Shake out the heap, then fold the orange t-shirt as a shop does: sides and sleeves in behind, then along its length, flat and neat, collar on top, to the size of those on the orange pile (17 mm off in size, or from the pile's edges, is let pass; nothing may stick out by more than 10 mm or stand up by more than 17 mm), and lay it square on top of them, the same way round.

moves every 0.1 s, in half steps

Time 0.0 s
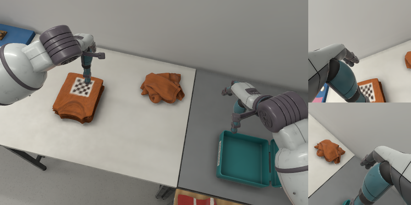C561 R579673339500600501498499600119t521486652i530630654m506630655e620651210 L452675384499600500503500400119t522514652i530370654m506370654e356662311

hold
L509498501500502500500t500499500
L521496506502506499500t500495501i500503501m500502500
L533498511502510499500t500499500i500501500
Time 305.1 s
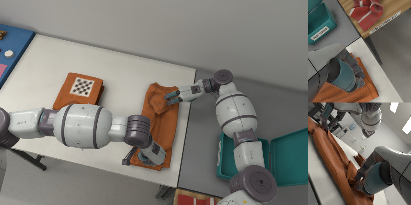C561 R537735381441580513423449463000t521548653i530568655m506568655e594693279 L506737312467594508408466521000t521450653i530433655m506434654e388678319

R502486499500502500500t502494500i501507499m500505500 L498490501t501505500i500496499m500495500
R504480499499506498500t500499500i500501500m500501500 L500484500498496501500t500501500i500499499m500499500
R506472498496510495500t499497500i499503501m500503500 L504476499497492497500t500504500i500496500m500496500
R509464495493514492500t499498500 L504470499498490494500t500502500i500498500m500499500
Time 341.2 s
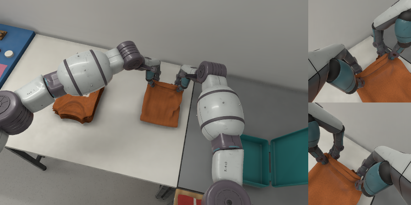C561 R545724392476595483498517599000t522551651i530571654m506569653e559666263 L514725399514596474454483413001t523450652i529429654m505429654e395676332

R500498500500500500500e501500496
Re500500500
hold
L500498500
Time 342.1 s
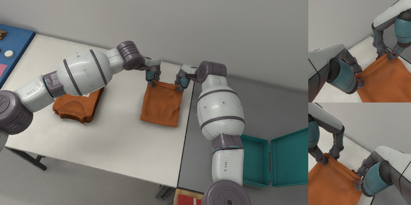C561 R545723392476596483498517599000t522551651i530571654m506569653e559665263 L514725398514596474454483413001t523450652i529429654m505429654e395676332

R496472480 L497472482501498497500
R496460474504502501500 L493460477504498499500t500491497i500508498m501503499
R494458473504502501500 L492458473504498499500t500493498i500507498
R494458473504502501500 L493456471503500497500
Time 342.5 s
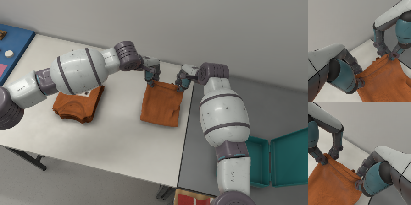C561 R544716388476596486499514599000t522551651i530571654m506569653e562663256 L513717394515596477455486412001t523450652i530430654m506429654e389671334

R493456471504500501500 L491456471503500497500t500491497i500508497m500503499
R492456469504500501500 L492456469504498499500t500492497i500507498e470466505
R492456469504502501500 L492458467504498499500
R494460466504502501500 L491458465504500499500
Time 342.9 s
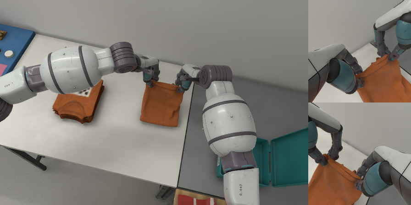C561 R543707381476596490500510599000t522551651i530571654m506569653e565660247 L512708387517597480456490411000t523451652i530430654m506430654e382665336

R491464465504500501500e515502460 L490464468504500499500
R491466463504500501500e515506460 L491466465t500491497
R490466461 L490466461501500497500
R490464461503502501500 L490466461503498497500t500490497i499507497m500503499
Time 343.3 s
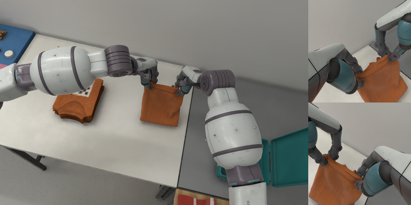C561 R540698372476597494500507600000t522551651i530571654m506569653e568660238 L510699378519597484456494410000t522451652i530430654m506430654e376660337

R489466464504502501500 L489466464504498499500t500491497
R490466469504500501500 L490466469
R492468475504500499500 L492466475502500499500i500507498e487472498
R491466484504500499500 L491466484504500499500
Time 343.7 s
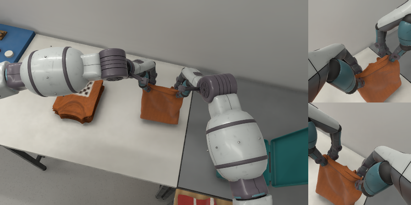C561 R539692366476597497501503600000t522551651i530572654m506569653e570660231 L508693373520597486457496410000t522450652i529430654m506430654e372655337

R488464489504500501500 L486462490504500499500
R481462491 L479462494504500499500
R477460494503502501500 L475462495503498497500
R474462496504502501500 L476462497503498497500
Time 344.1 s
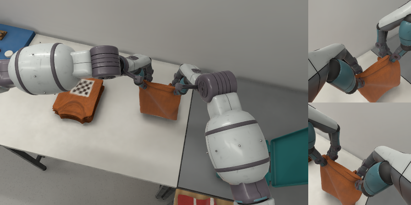C561 R534682364476597501502500600000t522551651i530572654m506569653e570658229 L503683371522597490458500409000t522451652i530430655m506430654e367651337

R475464495504502501500 L477464499504500499500
R480470498504500501500 L479468498504500499500e476476497
R483476499 L483476499e480482498
R489486499502500499500e500500500 L490486501
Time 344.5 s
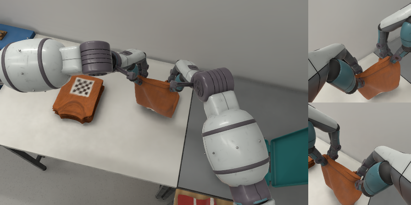C561 R530676364476597504502497600000t522551651i530572654m506569653e570656229 L499677371523597492458503409000t522451652i530430655m506430654e362647336

Re501506502 L497496499
hold
hold
hold
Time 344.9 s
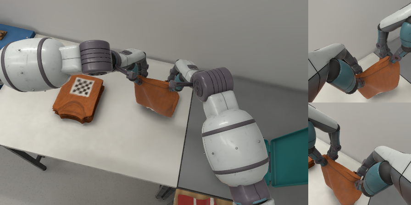C561 R530676364476597504503497600000t522551651i530572654m506569653e570657229 L499677371523597492458503409000t522451652i530430655m506430654e362647336

hold
hold
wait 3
L500500500502500499500
hold
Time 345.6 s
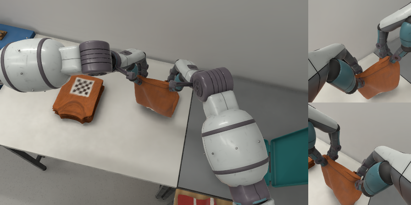C561 R530676364476597504503497600000t522551651i530572654m506569653e570657229 L499677371523597493458503409000t522451652i530430655m506430654e362647336

R495506489500506500500 L496508495502504499500
R490516476502512499500 L491516486502510499500
R485524465502516499500i499493498m500499500 L489524478501514497500
R483528457502518499500t501509497i499491497m500498499 L488526474503516497500
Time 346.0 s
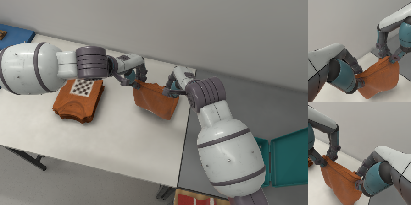C561 R527680358477597507512496599000t522551651i530572654m506569653e571658224 L497681367524597493451505413000t522451652i530430655m506430654e359650337

R479530454504518499500t501512496i500490497m500497499 L485532473504518499500t500490497i500508497
R479534452504518499500t502514495i500488496m500496499 L484534469503518497500t500491497i500507497e466524506
R479538452503516501500t502517494i500486495m500496499 L482536470501514497500t500490497e464522505
R479538452504512501500t502519492i499484494m500495498 L482536470499510498500t500491497e472522504
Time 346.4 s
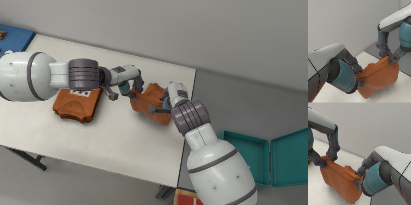C561 R523688348478597513525492597000t522552651i530571654m506567653e573663213 L494689361524597492441508419000t522450652i530430654m506430654e352655339

R479540454504506499500 L484540467500506500500e474522504
R480542456506502498500t502519492m500495498 L482542464502502499500e476522503
R480546456506502498500t502515494i499487495m500497498 L479546460503498497500e471524503
R479552452506502498500t501508498i500491497m500499500 L478552455503498495500e473524502
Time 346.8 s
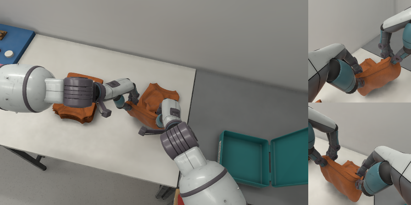C561 R519696340480596518527488595000t522552651i530571654m506567653e574670203 L491697354526596494441511420000t522450652i530430654m506430654e346660340

R477554453506500498500t501506498i500492497m501500500 L477554453505498496500
R478554457506500500500 L478554455505498496500
R479550460506502500500m500499500 L481550458505500496500
R482546462506502498500 L480548462505498496500
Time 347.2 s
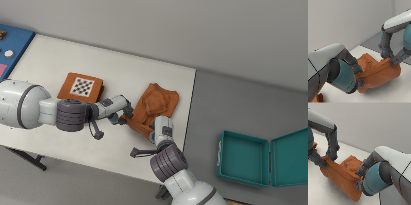C561 R515707331481595523528483594000t522551652i530572654m506567653e574676193 L486708344529596498442516420000t522450652i530430654m506430654e340667340

R484538469504500499500 L484540467505498496500e485522500
R488530476502500499500m500499499 L488530474
R493518485 L493518485502500499500
hold
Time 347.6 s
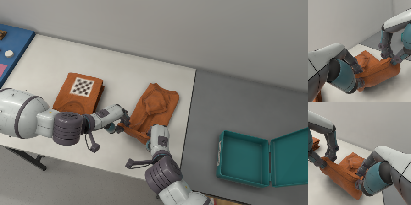C561 R512714325482595525529480594000t522551652i530572654m506567653e573679187 L483715338531595502443520420000t522450652i530430654m506430654e338671340

hold
hold
R500500500
R500500500502500499500
hold
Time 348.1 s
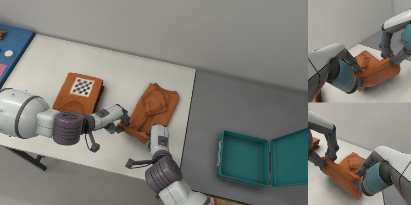C561 R512714325482595525529480594000t522551652i530572654m506567653e573679187 L483715339531595501443520420000t522450652i530430654m506430654e338671340

R504496505498500501500 L502496506
R510486518494498502500 L508486519496500501500
R516476533492496502500 L516474531493500504500
R522468543490496503500 L523468539492502507500e521468500
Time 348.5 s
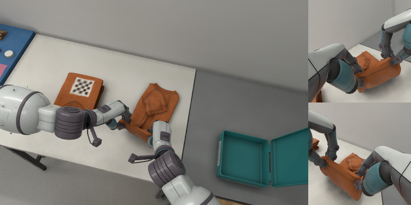C561 R514711329481596522527483595000t522551652i530572654m506567653e574677191 L485712342530596499443517420000t522450652i530430654m506430654e339669340

R526462549489496504500 L524464545490502507500e531464499
R527458552488496502500 L526458549488502508500t501489496i499509497
R529460554488496502500t500508498 L527458552488502508500
R530464556486494502500t501511497i499489497m500498499 L530462556490502509500t500492497i499507498
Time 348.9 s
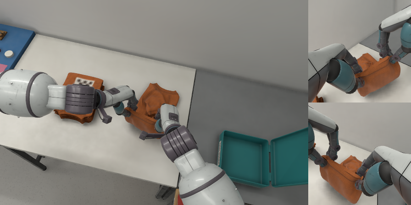C561 R519703340478597513524493597000t522551652i530571654m506567653e574670203 L490704352523597490441506420000t522450652i530430654m506430654e347662340

R530470558486494502500t500507498i499492498m500499500e496470568 L530470556490502509500
R529478558488496502500t501509497i500490497 L529478554492502507500t501489496i500509497
R528490556489498504500t501513496i500488496m500497499 L527488554491502505500t501491498i500507498e541496498
R526496557490498503500t502515494i500486495m500496498 L525500555493500504500e543496497
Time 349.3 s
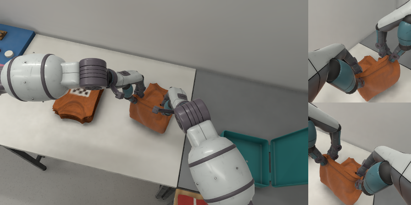C561 R526698352475597502521504598000t522552652i530571655m506567653e573664218 L496699364517597482439496421000t522450652i530431654m506430654e357660339

R526506557490498501500t501513495i499488495 L526508557494500506500t501489496i499508497m500503499
R527514559490498501500t501516494i499486495m501496498 L529514558494502506500t501485495i499511496m500505498
R529522560490498501500t502518493i499484494m501495498 L529522560493502504500t501483494i499513495m500506498
R529528560490498501500t502520492i499483494 L527526561495502504500t502480492i500515494m501506497
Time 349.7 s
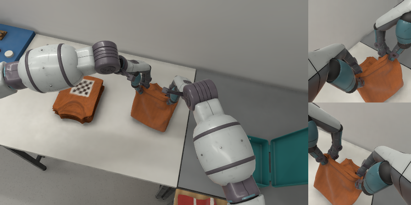C561 R531701364474596493519512597000t522552652i530571655m506566653e570659231 L502702376512596476439488422000t522450653i529430655m506431654e369663338

R527528559490498501500t502522491i499482493m500494498e481494567 L527530559495502504500t502478491i500517494m501507497
R524530557492498500500e480502565 L525532555497500503500t503477490i500517493
R523532554492498502500i499482493m500494497 L524534551497500503500m500507497
R521534546492498502500 L521532548497502503500
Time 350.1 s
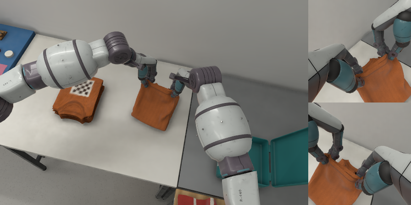C561 R537707376472595485516521596000t522552652i530571655m506565653e566659246 L507708388509595471438483424000t522450653i531431655m506432654e383667336

R519534540494498500500 L519534542499502503500i498517493
R518538536494498500500 L518538536499500503500e553510481
R515540533494498500500 L516542531499500503500
R513544529494500500500 L513544529501500502500
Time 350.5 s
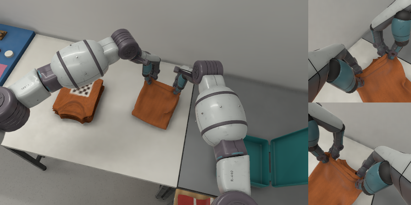C561 R540715384471593478514526595000t522552652i529571655m505565653e561660257 L511716396507595468437479425000t522450652i529431655m506432654e396671332

R512546526496500499500 L512548526501500502500
R511540522496500501500t502518493i500485494m501496498 L509540522501500502500
R507528515498498501500t502515494i500486495m501497498 L509528514
R504512507t501509497i500491497m501499500 L504512507
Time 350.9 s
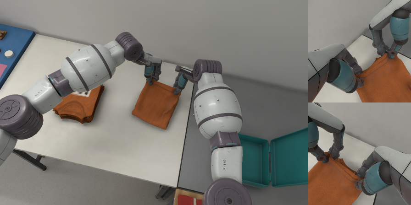C561 R543724389470592475513530594000t522552652i530571655m506565653e558663263 L513725401506594468437478425000t522450652i529431655m506432654e405675327

R500502500 Lt503478491i500516493
Lt502485495i500512496m500504499
Lt501490497i500508497m500502499
hold
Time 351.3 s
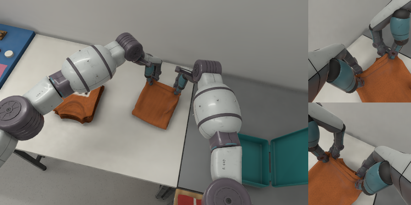C561 R543724389471592475513529595000t522551652i530571655m506566654e558663263 L513725401506595468437478425000t522450653i530431655m505432654e405675327

Li500509497
hold
hold
R501508502498500501500 L503508501498500501500
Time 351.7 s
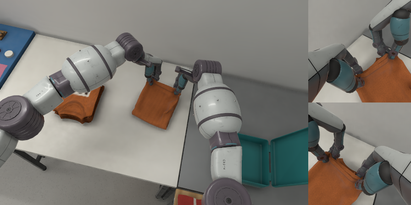C561 R543724389471592475513529595000t522551652i530571655m506566654e558663263 L513725401505595468437478425000t522450653i530431655m505431654e405675327

R504518505496500501500 L504518505
R504526507494498502500 L504528505499500503500
R504528507494498502500 L502530508499500503500
R502528506494500500500 L504528505
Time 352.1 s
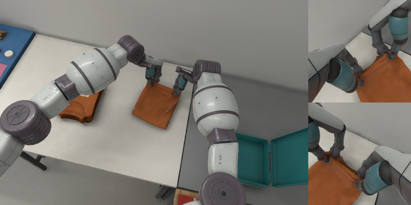C561 R543730390470591471512533593000t522551652i530571655m506566654e556664267 L514731402504594467438476426000t522450653i530431655m505431654e411677324

R503524503494500500500 L501524504498500501500t501488496m501503499
R503520503 L501520504499500503500t501489496
R503516503498498501500e495514510 L501516504499500503500t501488496e562494458
L502508499e545496471
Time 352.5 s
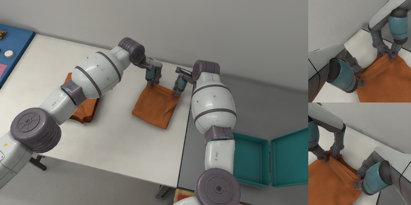C561 R544734391470590468511536593000t522551652i530571655m506566654e554667270 L514735403504594465438475426000t522450653i530431655m506431654e420677318

R500502500 Lt501486495i499511496m500504498e516500491
L498502501t501487495i499510496
Lt500490497i499509497m500503499
hold
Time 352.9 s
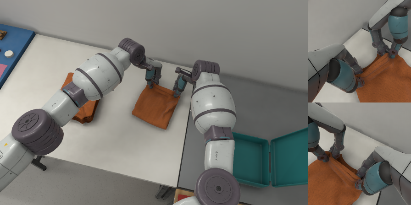C561 R544734391470590468511536593000t522551652i530571655m506566654e554667270 L514735403503594465438475426000t522450653i530431655m506431654e422678317

hold
R503500503502502499500 L503498501502500499500i500508497
R504498505504502499500t500506498i500492497m500500499 L502496506503500497500t501493498i500506498m500502499
R502498508506502498500t500497500i500498499m499505500 L500498508505500494500t500501499i500500499m500498500
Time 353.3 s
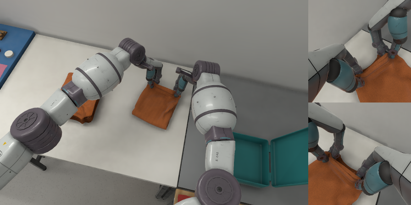C561 R544734391470591470512535593000t522551652i530571655m506566654e554667270 L515735404504594467438476426000t522450653i530431655m506431654e420679318

R503498510508502500500t499496501i500499500m499504501 L503498510505498494500t500503500m500499500e463510522
R504498507508502500500t500492501i500503500m500507501 L503498510505498496500t499507500i500496500m500496500e473502515
R506498505510502497500t500495501i500501500m500502501 L504496507507498496500t499505500i500498500m500498500e471502520
R503498503510502497500t500493500i500505500m500505500 L504498505506498494500t499507500i500495500m500495500e465506523
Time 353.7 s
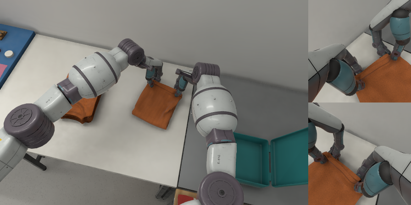C561 R545733394471593477514528595009t521543654i530572655m506572655e556667268 L516734406508596472438482424009t521457653i530428654m506428654e413681323

R501496504510502499500t500499500i500501500m500501500 L499496504505498494500t500502500i500499500m500498500
R500492500510502499500t500497500i500504500m500504500 L498492501505498494500t500504500i500496500m500496500
R499486496510502497500t500499500i500501500m500501500 L499486498505498496500t500501500i500498500m500498500
R498478494510504497500t500496500i500504500m500504500 L498478494505498496500t500505500i500495500m500495500
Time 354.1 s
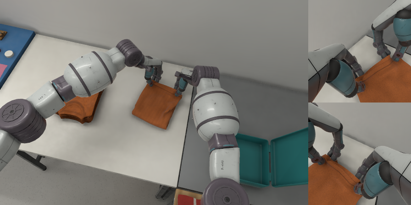C561 R545731394473595484516521596015t521540654i530576655m506575655e558666263 L516732406511596476439487422016t521460653i530424654m506424654e405681327

R498472492512504498500t500499500i500501500m500501500 L498470492505498494500t500501500i500498500m500498500
R498468492512502498500t500497500i500503500m500504500 L494468494505498494500t500504500i500495500m500496500e460480521
R495468491510502499500t500499500i500501500m500501500 L496468493503500497500t501502500i500498500m500498500e469468514
R496472493508502500500t500496500i500504500m500504500 L498472494503500497500t501505500i500495500m500495500e478474511
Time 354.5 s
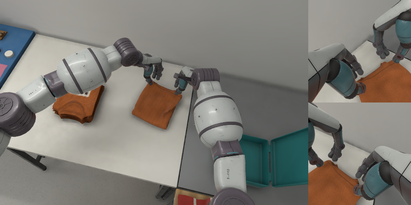C561 R544724392474596493519513597020t521538653i530578655m506579654e561664257 L515725405514597479439492421024t521464653i530420654m506420654e397677331

R500480494506502500500t500493500i500507500m500506500 L497480497t500507500i500493500m500493500
R500490500504500499500t500490500i500509500m500509500 L499488498t500509500i500492500m500492500
R500498500t500492500i500508500m500508500 Li500494500m500494500
hold
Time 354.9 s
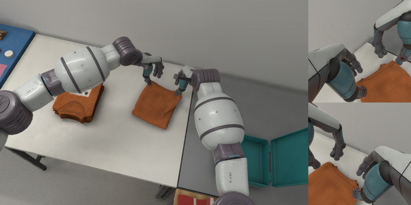C561 R544722392475597495519510598038t521529654i530587655m506587654e562664255 L515723404515597480439493421040t521472653i530412654m506412654e395676332

hold
hold
R494500487502502499500 L495500489503498497500
R488502474506502498500 L488502476505498496500
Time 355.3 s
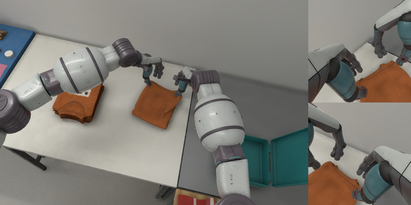C561 R544723390475597496520509598041t521528653i530589655m506589655e563663253 L514724403516597481440495420042t521473653i530411654m506411654e393676333

R483502465508502500500 L482502470505498496500
R480502462508502500500 L485500465505498496500
R481504460508504498500 L484504461507496496500
R481504458510504497500i500499500m500499500 L481506458506496494500t500499500i500501500m500501500e440494517
